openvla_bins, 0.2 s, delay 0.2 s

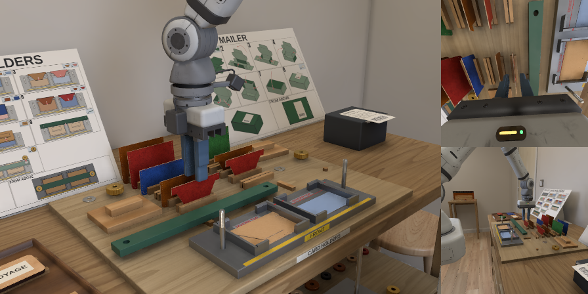R -43 41 764, 2 95 33, 64 24 -73, 22. Base. Camera 1191, -2 -94 -33

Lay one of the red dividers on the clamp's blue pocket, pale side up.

128 130 128 128 128 128 52 128 128 128
